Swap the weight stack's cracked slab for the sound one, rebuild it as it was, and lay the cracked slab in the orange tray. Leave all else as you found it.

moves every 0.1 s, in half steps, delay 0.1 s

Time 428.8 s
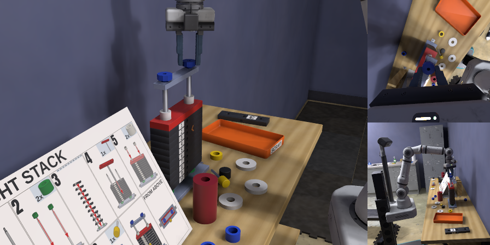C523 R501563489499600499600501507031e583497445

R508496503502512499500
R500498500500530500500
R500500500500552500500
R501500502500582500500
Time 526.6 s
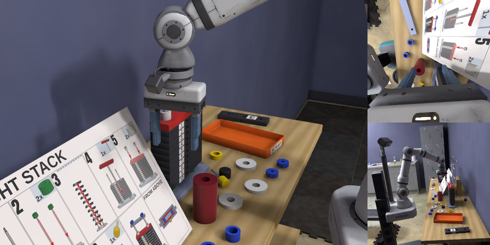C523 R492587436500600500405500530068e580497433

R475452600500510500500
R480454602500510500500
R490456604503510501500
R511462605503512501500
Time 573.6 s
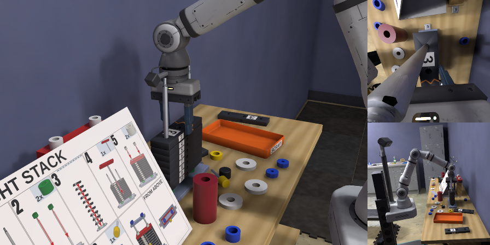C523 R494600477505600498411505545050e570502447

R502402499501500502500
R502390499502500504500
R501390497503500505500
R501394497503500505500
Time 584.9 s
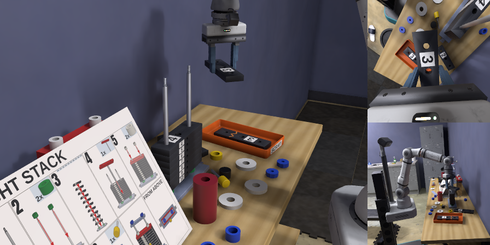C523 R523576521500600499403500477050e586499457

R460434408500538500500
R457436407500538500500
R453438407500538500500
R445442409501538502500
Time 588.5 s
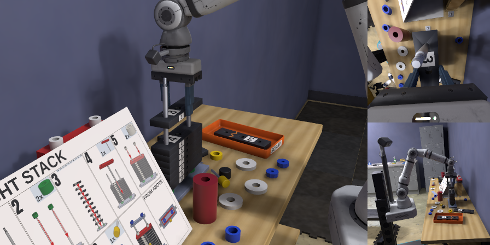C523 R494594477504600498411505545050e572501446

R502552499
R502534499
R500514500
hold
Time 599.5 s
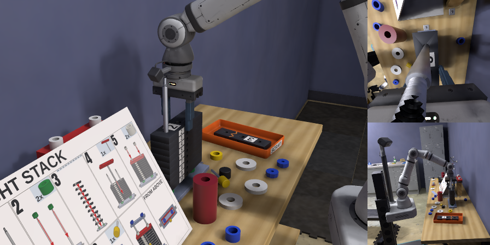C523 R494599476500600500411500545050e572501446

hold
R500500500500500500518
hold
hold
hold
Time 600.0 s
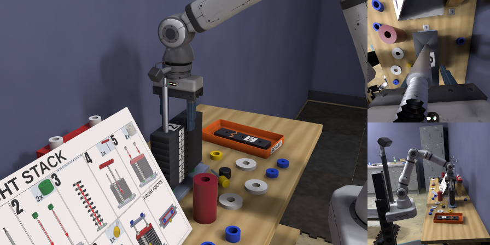C523 R494599476500600500411500545068e572501446

hold
hold
R500492500
R502474499
R502450499
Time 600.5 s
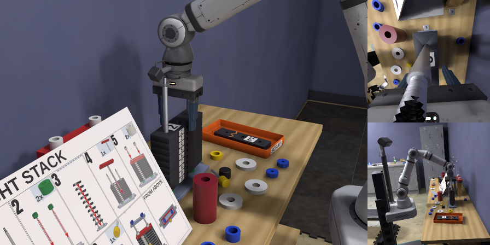C523 R494598476500600500411500545068e572501446

R503422501
R499404498
R495400491
R486412473
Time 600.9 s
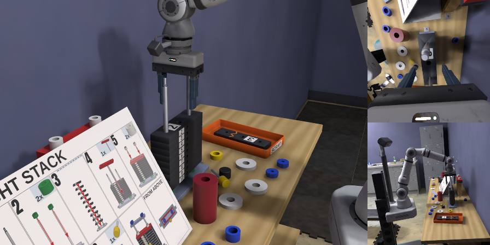C523 R494580476500600500411500545068e578498443

R470434446
R452456424
R437474416
R422482423
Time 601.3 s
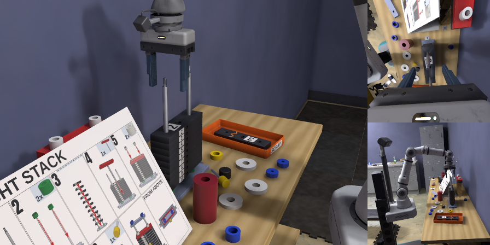C523 R485570463500600500411500545068e575499440

R413486435
R404490444
R400494450
R398500451
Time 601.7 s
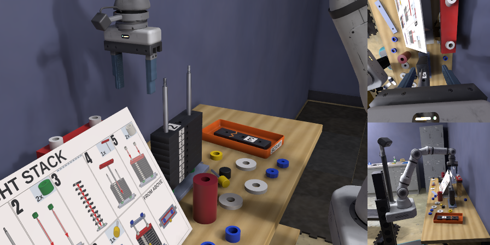C523 R467567451500600500411500545068e559506438

R399508453
R404520453500498500500
R416540455
R437552460
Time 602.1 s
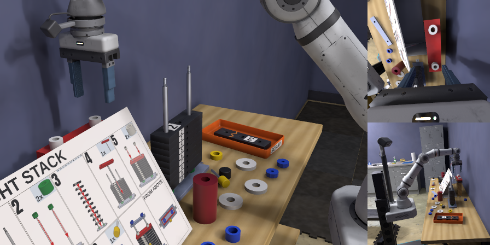C523 R448571441501600500410501544068e540520435

R465554475
R486540487
R500520496
R502506499
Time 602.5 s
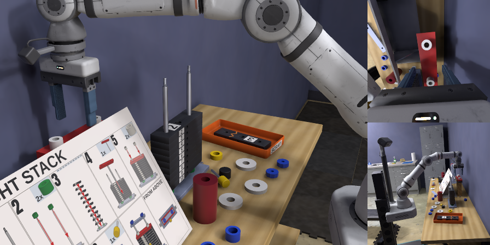C523 R443579437501600500410501544068e536525434

hold
hold
R500516500
R500534500
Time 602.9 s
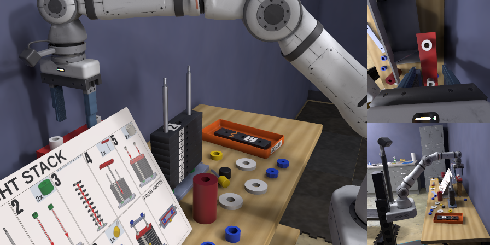C523 R443581437500600500410500544068e536524434

R500552500
R501556502
R501552502
R500540500
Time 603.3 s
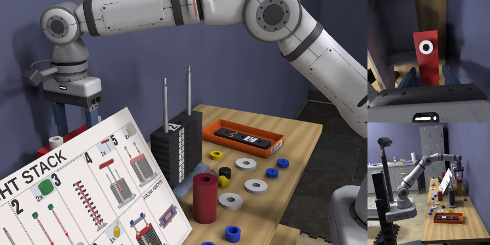C523 R443591438501600500410500544068e536525434

R500522500
hold
hold
hold
hold
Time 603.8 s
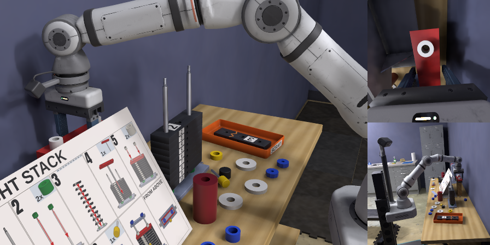C523 R443594438500600500410500544068e536525434

R500498500501500502460
R500500500501500502460
R502500499500500500460
R500500500499500498460
R500498500500500500460
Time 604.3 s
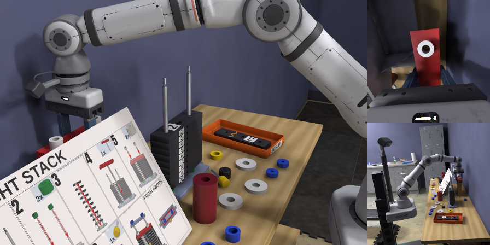C523 R443594438500600500410500544050e536525434

R502498499500500500490
R502488499500500500490
R500470500500500500490
R502440499498500501500
R504402500497500504500
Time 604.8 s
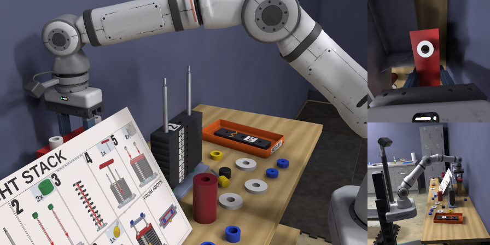C523 R443593438501600500410501544050e536525434

R516368501496500506500
R528366497496500505500
R538380496494500505500
R547394496493500504500
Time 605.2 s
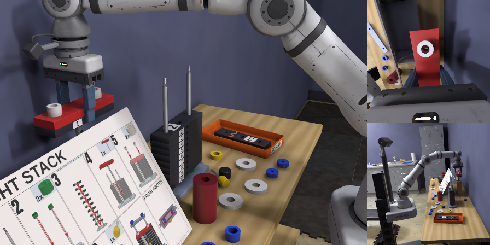C523 R446572437499600497410500544050e541520435

R552400509493500504500
R554406526495500503500
R555426550
R555446573
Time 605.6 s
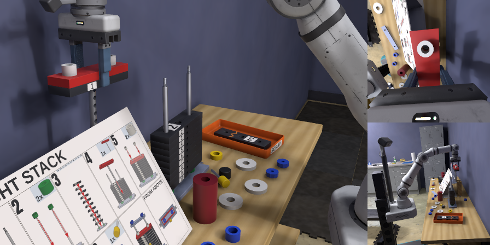C523 R456556440497600493410500544050e550512437

R559464584504500500500
R563472584506502499500
R571474578505502497500
R578474573505502497500
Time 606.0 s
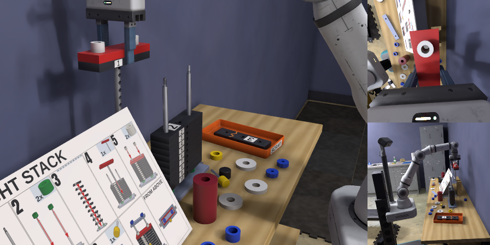C523 R467551456497600496410500544050e560506442

R581476571
R583478565504500498500
R584484558504500498500
R584496549505500497500
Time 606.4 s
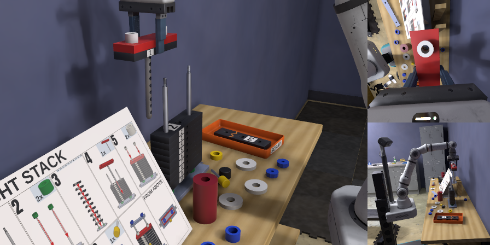C523 R482549470499600498411500545050e573500443

R570512536
R546522519
R520520508
hold
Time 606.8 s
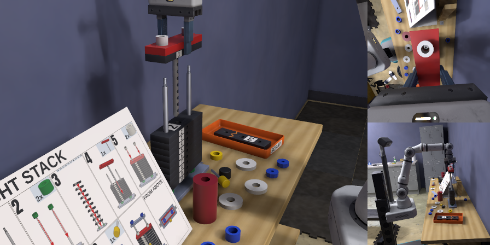C523 R494555477500600500411500545050e581497443

hold
R504484498
hold
hold
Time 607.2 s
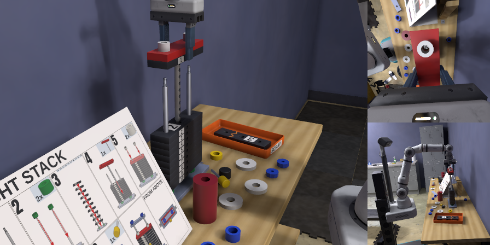C523 R494556477500600500411500545050e581497443

hold
hold
R504484498
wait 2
R504486498
hold
R504490498
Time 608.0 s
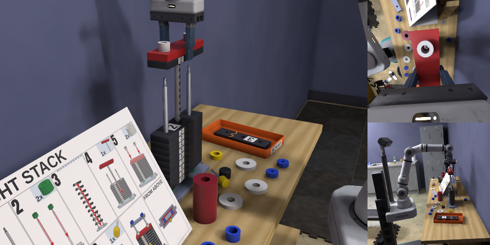C523 R494556477500600500411500545050e581497443

R504494498
R504498498
R502498499
R504498498
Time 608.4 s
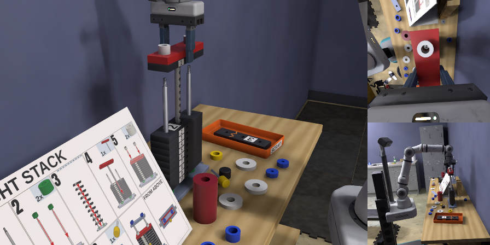C523 R494558477500600500411500545050e581497443

R504498498
R504498498
R502496499
R503498501
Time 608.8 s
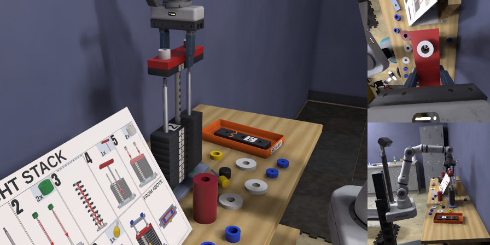C523 R494560477500600500411500545050e581497442

R504498500
R504498500
R504498498
R502498499
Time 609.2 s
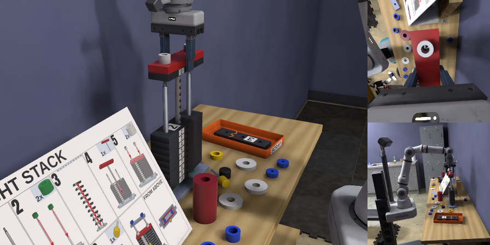C523 R494563477500600500411500545050e581497443

R502498499
R504496498
R504498498
R504498498
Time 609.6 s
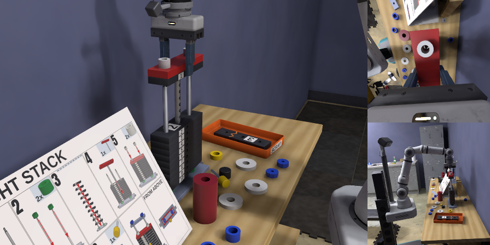C523 R494566477500600500411500545050e581498443

R502498499
R502498499
R504498498
R504498498
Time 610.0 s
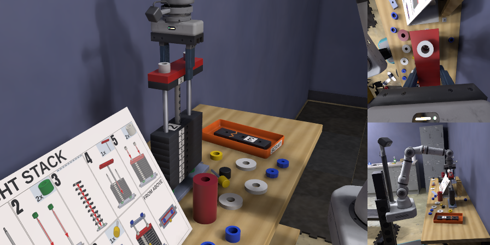C523 R494568477500600500411500545050e580498443

R504496498
R502496499
R502498499
R502498499
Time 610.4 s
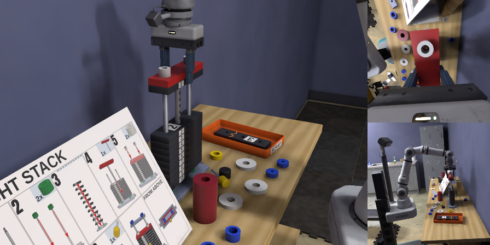C523 R494571477500600500411500545050e580498443

R504498498
R504498498
R504498498
R502498499
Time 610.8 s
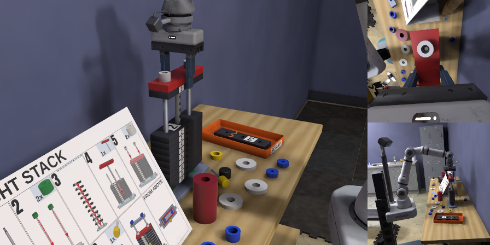C523 R494573477500600500411500545050e580498443

R502498499
R503498501
R504498500
R504498498
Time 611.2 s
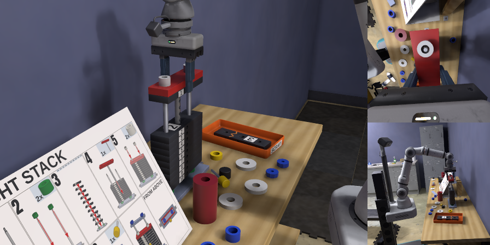C523 R494576477500600500411500545050e579498443

R504498498
R502496499
R502496499
R502498499
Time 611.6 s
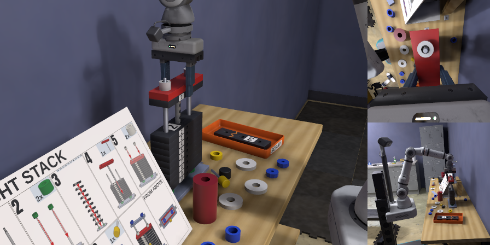C523 R494578477500600500411500545050e579498443

R504498498
R504498498
R504496498
R502496499
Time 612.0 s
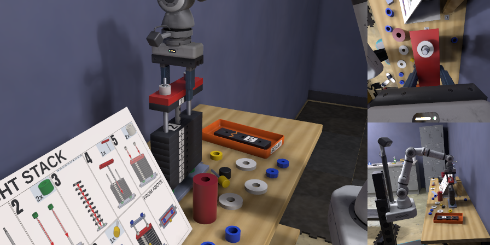C523 R494581477500600500411500545050e578498444

R502498499
R502498499
R504498498
R504496498
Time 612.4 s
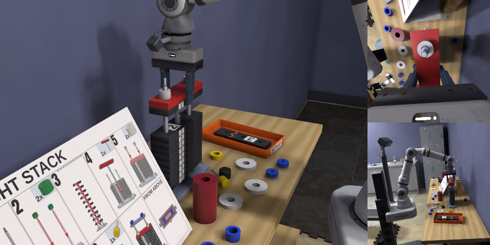C523 R494583477500600500411500545050e578499444

R504498498
R502498499
R502498499
R502498499
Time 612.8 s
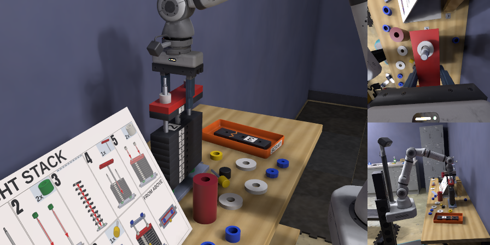C523 R494585477500600500411500545050e577499444

R503498501
R503498501
R502498499
R504498498
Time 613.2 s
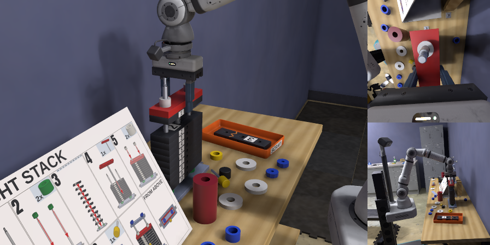C523 R494588477500600500411500545050e576499444

R504498498
R504496498
R502496499
R502496499
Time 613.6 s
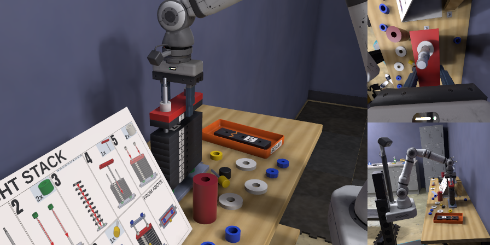C523 R494591477500600500411500545050e575499445

R502498499
R502498499
R504498498
R504498498
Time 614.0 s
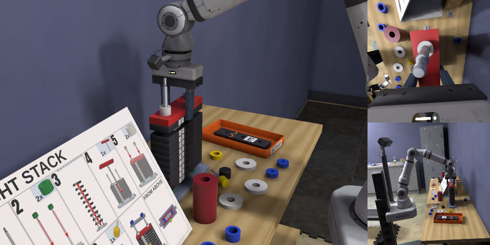C523 R494593477500600500411500545050e575500445

R504498498
R502498499
R502496499
R502492499
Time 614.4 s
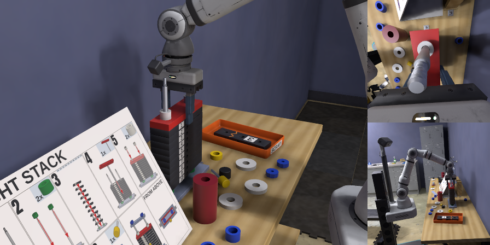C523 R494595477500600500411500545050e574500445

hold
hold
R502486499
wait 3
R502498499500500500518
hold
hold
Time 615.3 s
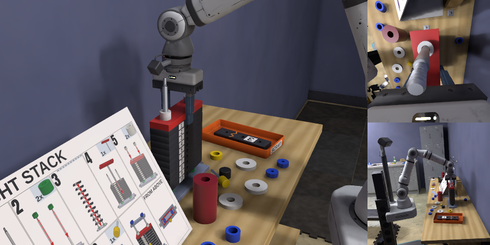C523 R494595477500600500411500545057e574500445

hold
R502496499
R503478501
R501450502
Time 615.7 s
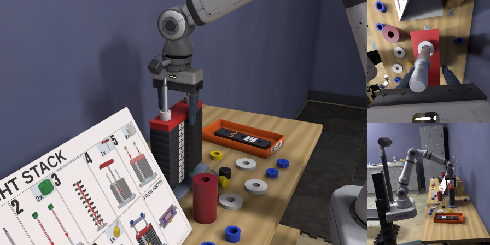C523 R494594477500600500411500545068e574500445

R500420500
R495406491
R488422472500498500500
R478454448500496500500
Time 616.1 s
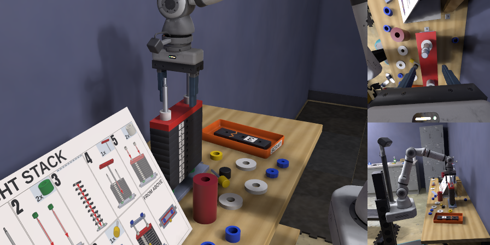C523 R494581476500600500411500545068e578499444

R469488422500492500500
R470514403500490500500
R483530392500488500500
R503536391498488501500
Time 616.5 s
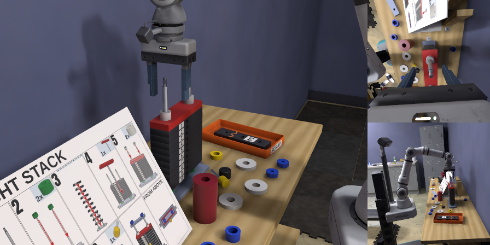C523 R488577460500600501408500540068e577498438

R517538393498488501500
R525542395498490501500
R526546397500490500500
R524550398500490500500
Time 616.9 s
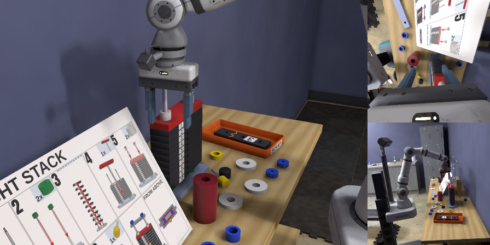C523 R491584441500600500406500533068e579497434

R520554398500488500500
R514558401497488499500
R512558401497490499500
R512560401498490501500
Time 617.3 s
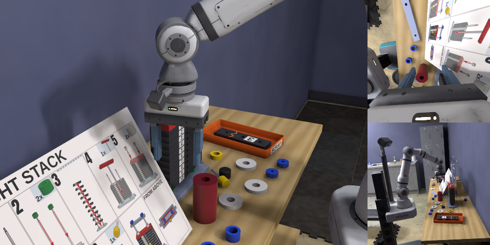C523 R495595420500600501403499526068e579497428

R512560401500490500500
R511562402500488500500
R510564405498490501500
R509568408498490501500
